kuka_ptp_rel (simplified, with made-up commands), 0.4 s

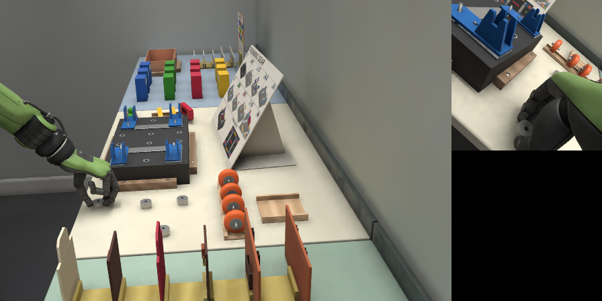R joints -42 54 77 -18 89, 205 -587 16, 0 0 -100, 70 -71 0, 19, tips 15 28 124, 24 62 125, 6 64 125, -10 40 63. Torso joints 836. Base. Camera -508 -1368 566, 79 47 -39, 51 -86 -3

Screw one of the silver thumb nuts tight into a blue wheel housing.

PTP_REL {A1 -1.38, A2 1.31, A3 1.35, A4 -0.57, A5 1.71}
GRIP(4.5)
SET_ring({ring_x 0.0, ring_y 1.0, ring_z -2.9})
